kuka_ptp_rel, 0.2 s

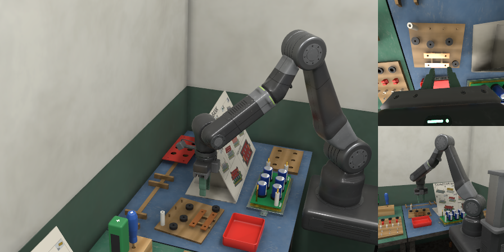R joints -39 37 87 0 56 38, 483 255 909, -1 0 -100, 0 -100 0, 30. Torso joints 424. Base. Camera 108 1512 1766, 29 -85 -43, -94 -33 2

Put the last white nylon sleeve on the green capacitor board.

PTP_REL {A1 0.47, A2 5.25, A3 -8.54, A4 0.00, A5 3.30, A6 -0.47}
